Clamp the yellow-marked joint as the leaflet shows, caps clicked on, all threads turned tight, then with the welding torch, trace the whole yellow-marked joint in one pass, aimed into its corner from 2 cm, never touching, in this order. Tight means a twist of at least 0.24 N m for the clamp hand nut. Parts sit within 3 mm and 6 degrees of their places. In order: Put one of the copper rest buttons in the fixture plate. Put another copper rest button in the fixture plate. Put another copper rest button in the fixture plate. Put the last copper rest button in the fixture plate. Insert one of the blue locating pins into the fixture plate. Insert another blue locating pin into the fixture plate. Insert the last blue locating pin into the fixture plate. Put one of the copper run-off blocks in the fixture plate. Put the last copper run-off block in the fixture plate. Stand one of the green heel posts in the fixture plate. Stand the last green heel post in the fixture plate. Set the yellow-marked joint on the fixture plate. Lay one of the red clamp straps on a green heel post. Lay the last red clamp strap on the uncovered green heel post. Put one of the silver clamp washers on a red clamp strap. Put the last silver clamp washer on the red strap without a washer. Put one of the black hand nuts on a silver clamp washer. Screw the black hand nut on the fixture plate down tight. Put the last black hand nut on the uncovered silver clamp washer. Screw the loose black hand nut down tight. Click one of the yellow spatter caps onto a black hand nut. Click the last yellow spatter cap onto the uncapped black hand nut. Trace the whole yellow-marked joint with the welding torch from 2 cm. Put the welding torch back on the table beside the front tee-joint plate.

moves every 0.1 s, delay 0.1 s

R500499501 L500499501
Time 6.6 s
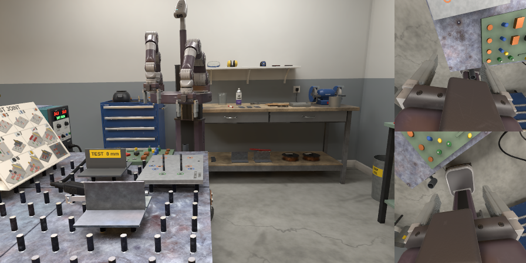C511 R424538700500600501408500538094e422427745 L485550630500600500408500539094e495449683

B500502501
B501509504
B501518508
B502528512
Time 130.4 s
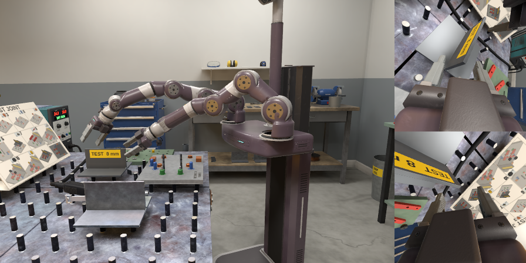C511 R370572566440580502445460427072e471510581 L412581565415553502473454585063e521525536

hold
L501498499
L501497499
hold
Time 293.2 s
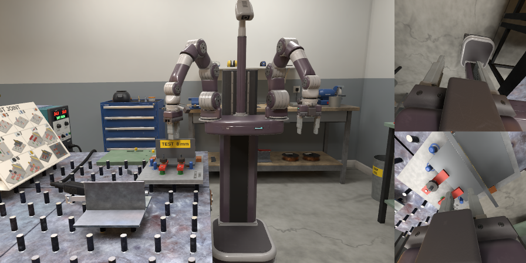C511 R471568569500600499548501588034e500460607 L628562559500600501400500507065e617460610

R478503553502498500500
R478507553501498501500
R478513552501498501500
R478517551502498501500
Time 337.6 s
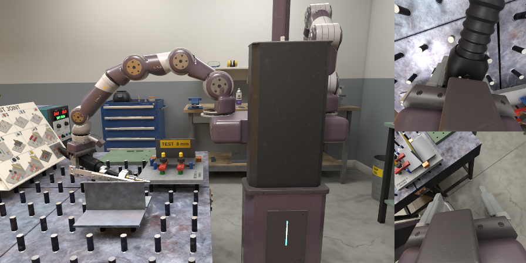C511 R591535592438571533547500588080e620440530 L386586506488599508549499587050e448484502

L534467541505509505500
L534468542504509505500
L534471542504509505500
L533471542504509505500
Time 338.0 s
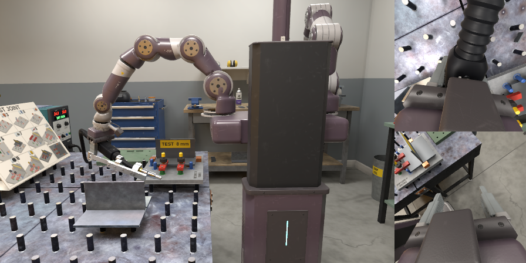C511 R591535592438571533547500588080e620440530 L399575523479597516559499580049e458468509

L533471542503510506500
L534470542503510506500
L534470541503510506500
L533470541503509506500
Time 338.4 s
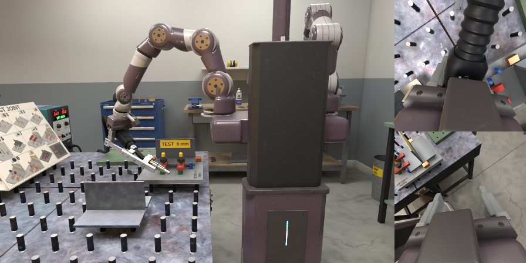C511 R591535592438571533547500588080e620440530 L412565541472593523569503572049e472458516

L533471541503510507500
L533470541503510508500
L534470541503510508500
L534469541503509508500
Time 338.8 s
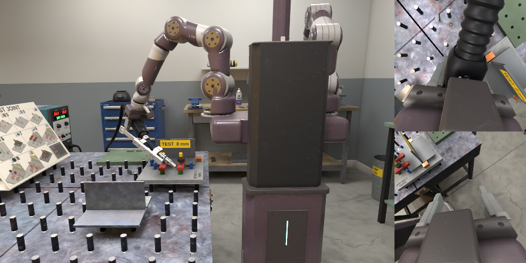C511 R591535592438571533547500588080e620440530 L426555558466589530577509563049e486451520

L533469542503509508500
L533468542503510509500
L533468542503510509500
L533467543503509509500
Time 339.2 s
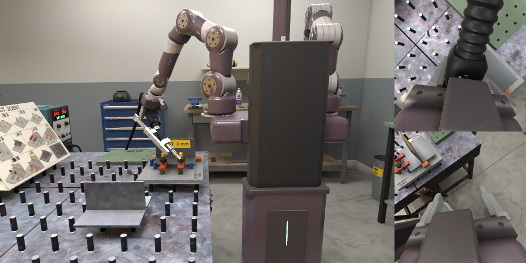C511 R591535592438571533547500588080e620440530 L439545575459584536583517554049e496444524

L534467543503509509500
L534467543503509510500
L534468543503509510500
L534469543503509510500
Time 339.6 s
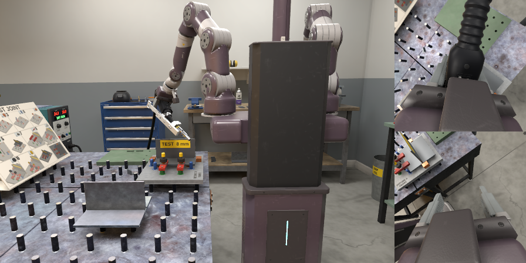C511 R591535592438571533547500588080e620440530 L452535593453578542585528544050e503436531

L535472544502509510500
L536474546503509511500
L537477546503508511500
L538478546503508511500
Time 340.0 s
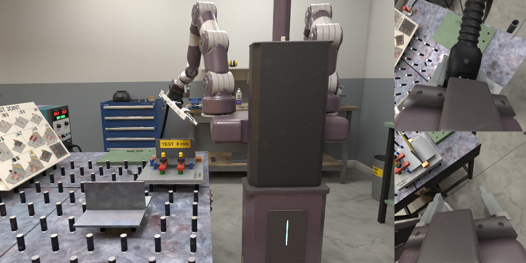C511 R591535592438571533547500588080e620440530 L466527611447570548585540535049e510435539

L538479546502509512500
L538479546502509512500
L538481545503508511500
L536488544503508511500
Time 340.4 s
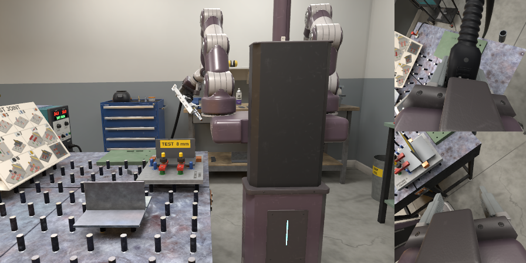C511 R591535592438571533547500588080e620440530 L480522629441562553580554526049e518439548

L535496541503508511500
L533508538503507510500
L529521532503505508500
L524533526503505507500
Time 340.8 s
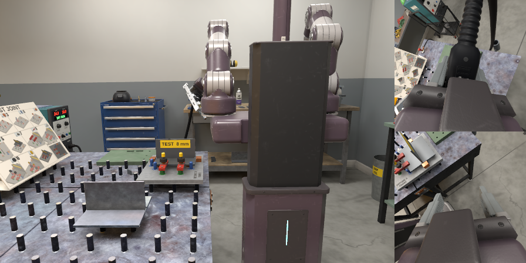C511 R591535592438571533547500588080e620440530 L493524646437553557573566520049e525449560

L521537522502505506500
L520535520502505505500
L516526516501504504500
L513517511501504503500
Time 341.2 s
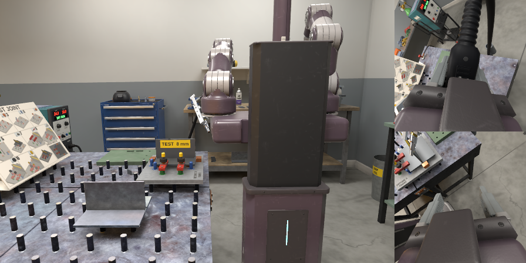C511 R592535592438571533547500588080e620440530 L501541657434546560567572518049e531466572

L509505505
hold
hold
hold
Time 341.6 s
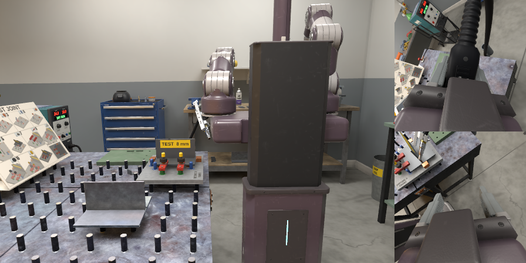C511 R592535592438571533547500588080e620440530 L504547660434544561565574517049e533473575

hold
hold
hold
hold
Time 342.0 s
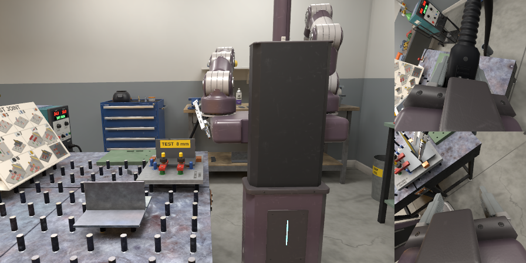C511 R591535592438571533547500588080e620440530 L504547660434544561565574517049e533473575

hold
hold
hold
hold
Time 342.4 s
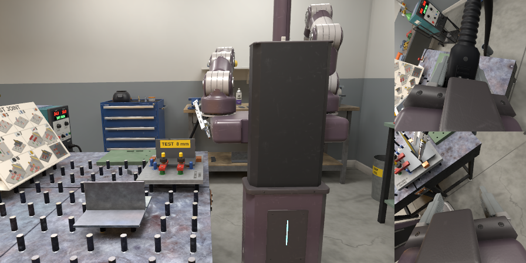C511 R591535592438571533547500588080e620440530 L504547660434544561565574517049e533473575

hold
hold
L504493499502504499500
L505492499504506499500
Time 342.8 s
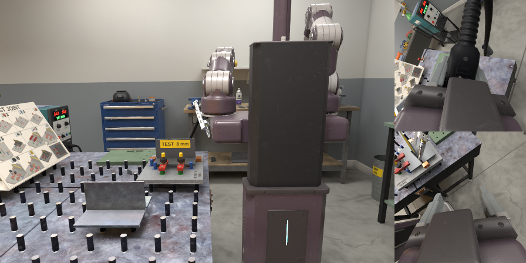C511 R592535592438571533547500588080e620440530 L504547660434544561565574517049e533473575

L507491498505507499500
L508491497506507500500
L508490498506508500500
L508491498506508500500
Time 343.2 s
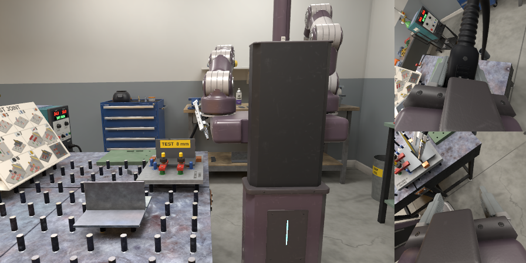C511 R591535592438571533547500588080e620440530 L506546660439540569566573516049e533471574

L508490498506508500500
L509491497506508500500
L508490497506508500500
L508491497506508500500
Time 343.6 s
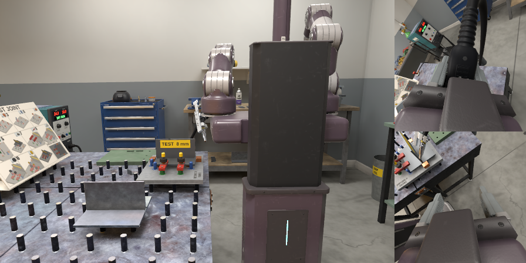C511 R591535592438571533547500588080e620440530 L508544659446534577567572515049e533469573

L508490497507508501500
L508491496507508501500
L508491497507508501500
L509490497507508501500
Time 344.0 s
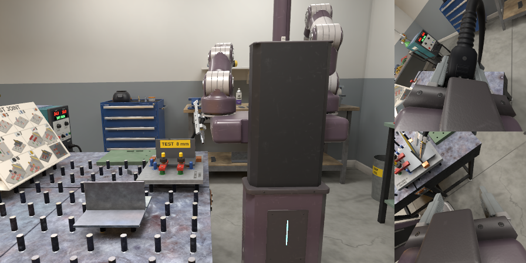C511 R591535592438571533547500588080e620440530 L511542659453526584568572515049e532469572

L509490497507507501500
L508490497507507501500
L507491497506507501500
L507493497505506501500
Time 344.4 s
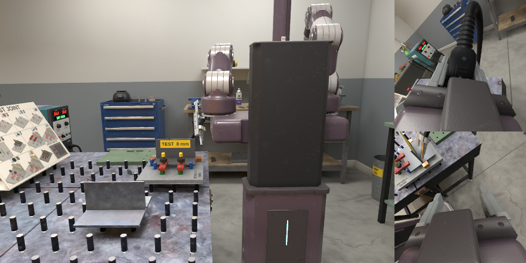C511 R591535592438571533547500588080e620440530 L513540658460518590568572516049e531469572

L505494497
hold
hold
hold
hold
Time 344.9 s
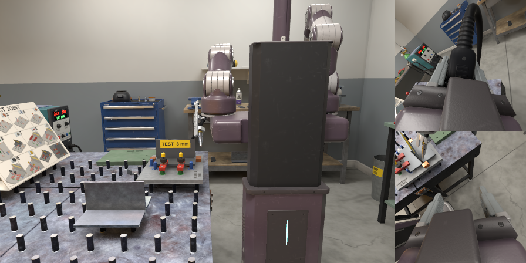C511 R591535592438571533547500588080e620440530 L514539658462516591568572516049e531470572

L500500498502502501500
L497506498503503502500
L496510497503503503500
L496511495
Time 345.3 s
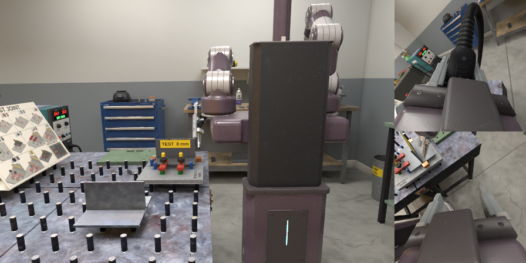C511 R592535592438571533547500588080e620440530 L513542658464512592567572517049e530472573

L497509494500501501500
L499506493
L501504492
L501504491500501501500
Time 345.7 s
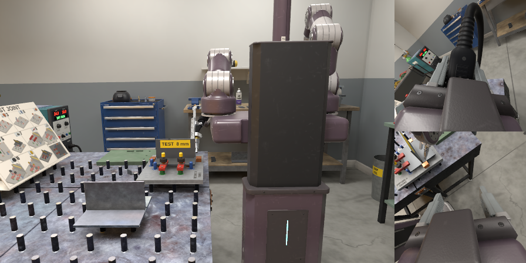C511 R591535592438571533547500588080e620440530 L512546656464511593566573517049e529477575

hold
hold
hold
hold
hold
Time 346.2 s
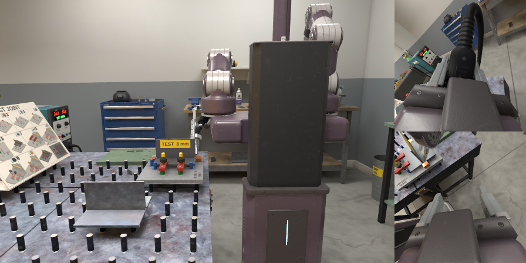C511 R591535592438571533547500588080e620440530 L511548655463510593565574518049e529478575

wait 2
L502498498499501499500
L502499497
L498498497
L494497498
L491496499
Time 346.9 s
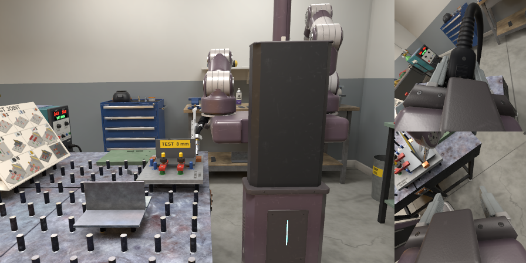C511 R592535592438571533547500588080e620440530 L511549655463511592566573517049e529478575

L491496499
L491496498
L492496498
L492496498
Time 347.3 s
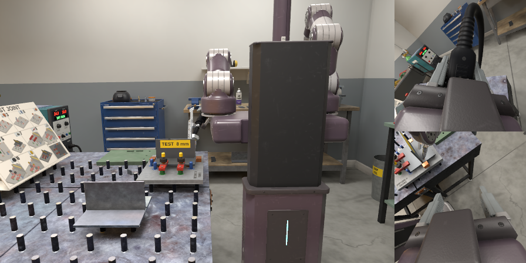C511 R591535592438571533547500588080e620440530 L507548655464511592566573517049e526478575

L491497498
L491497498
L491496498
L491496498
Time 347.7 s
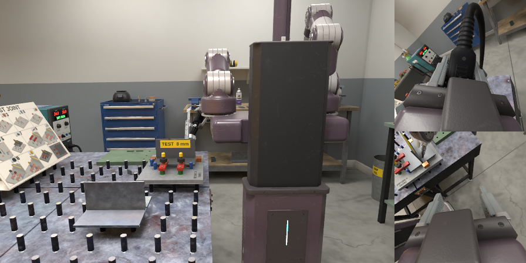C511 R591535592438571533547500588080e620440530 L503549655464511593566573517049e523478575

L491496498
L491497498
L492496498
L492496499
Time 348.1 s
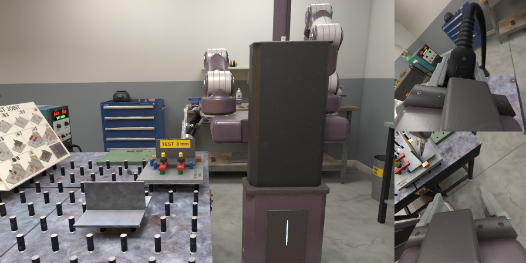C511 R591535592438571533547500588080e620440530 L499548655464511593566573517049e520478575

L491496499
L492496498
L492496498
L492496498
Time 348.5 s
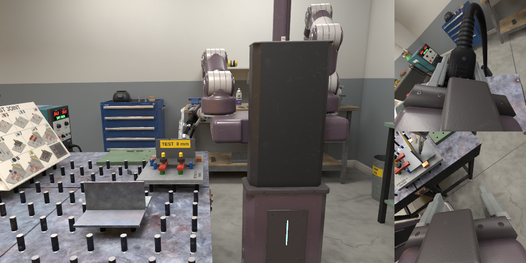C511 R591535592438571533547500588080e620440530 L495549656464512592566574517049e517478575

L492496498
L492496498
L492496498
L492496498
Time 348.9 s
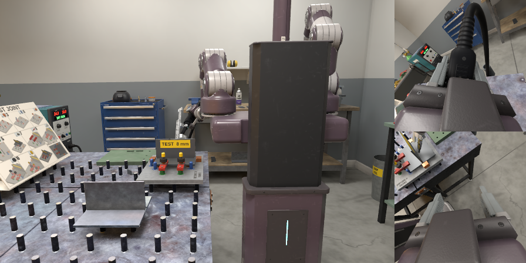C511 R591535592438571533547500588080e620440530 L491549656464512592566574516049e514478575

L492495499
L492495499
L492495498
L492495498
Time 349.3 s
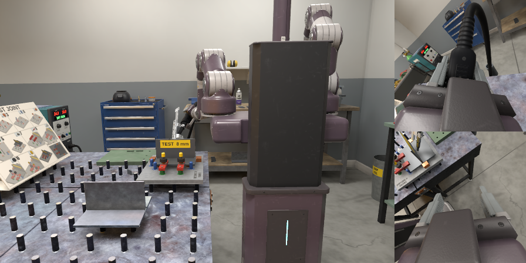C511 R591535592438571533547500588080e620440530 L486549656464512592566574516049e511478575

L492495498500501499500
L492495499
L492495499
L492496498
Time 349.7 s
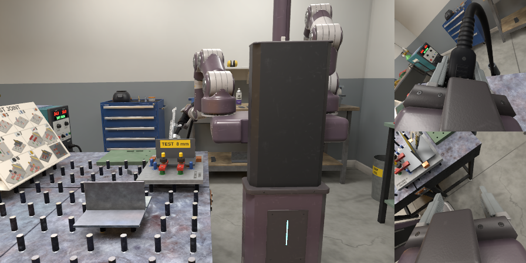C511 R591535592438571533547500588080e620440530 L482549656464512593566573516049e508478574

L493496498
L492495498
L492495498
L492495498
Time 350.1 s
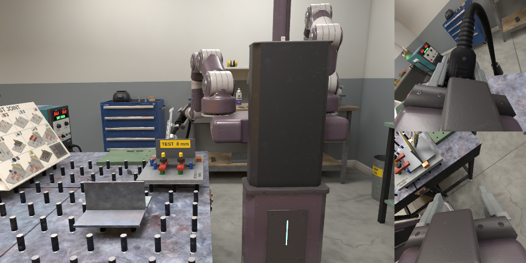C511 R591535592438571533547500588080e620440530 L478549656464512593566573516049e505479574

L492495498
L492495498
L493496498
L492495498
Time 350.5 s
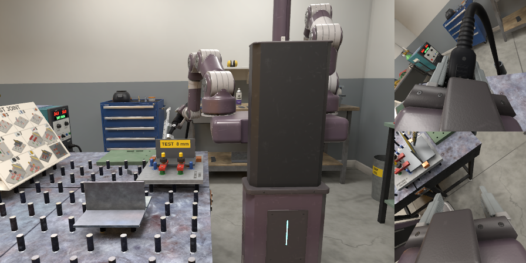C511 R591535592438571533547500588080e620440530 L474549656464512593566573515049e502479573

L492495498
L492495498
L492496498
L492495499
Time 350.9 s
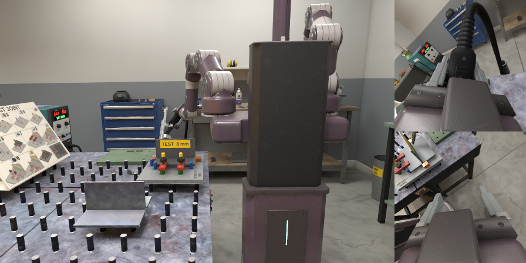C511 R591535592438571533547500588080e620440530 L470549656465512593566573515049e499479573

L492495499
L492495498
L492495498
L492495498
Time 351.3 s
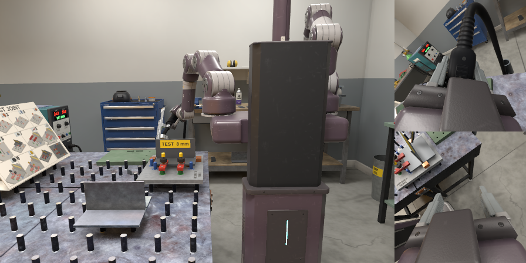C511 R591535592438571533547500588080e620440530 L466549657465512593566574515049e497480572

L492495498
L492495498
L492495498
L492495498
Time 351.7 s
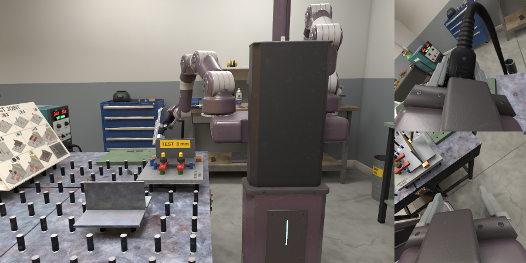C511 R591535592438571533547500588080e620440530 L462549657465512593566574515049e494481572

L493495498
hold
hold
hold
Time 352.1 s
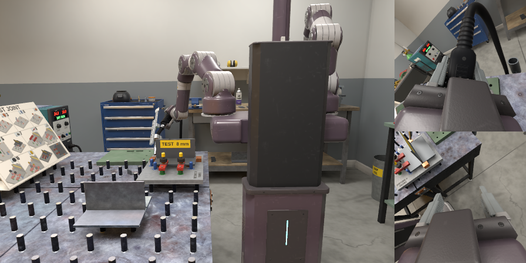C511 R591535592438571533547500588080e620440530 L458549657465513593566574515049e492481571

hold
L501495498
L501492501
L502486507
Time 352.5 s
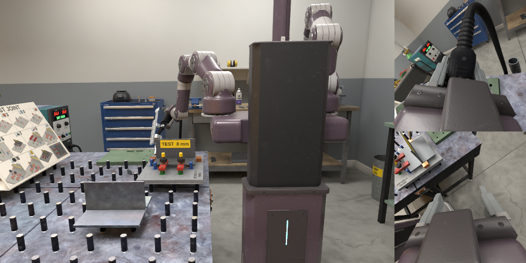C511 R591535592438571533547500588080e620440530 L458549657464513593566574515049e492481571

L503481512
L503479514
L499480512501500498500
L493481507499499497500
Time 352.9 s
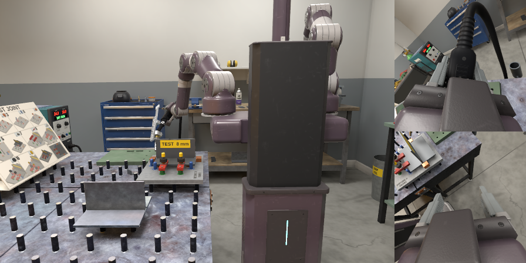C511 R591535592438571533547500588080e620440530 L458544662464513592566574515049e493479572

L484485498497498495500
L476490488495496493500
L469494481494494491500
L466495478493493490500
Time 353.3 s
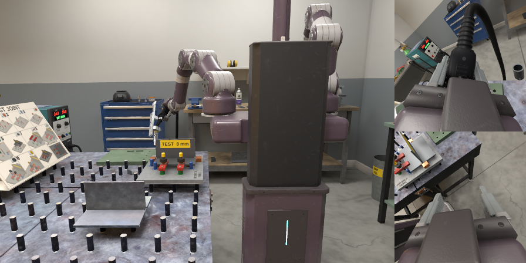C511 R591535592438571533547500588080e620440530 L452540663461520590570570515049e491475569

L463495478493492490500
L463495477493491491500
L463494477494491491500
L464493478494491491500
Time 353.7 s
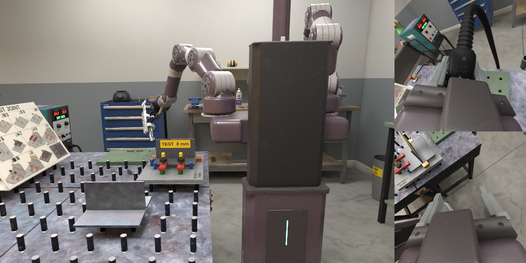C511 R591535592438571533547500588080e620440530 L436540654455536582577561516049e486469564

L464494478494491491500
L464495477494491491500
L464495476495491491500
L465494476495491492500
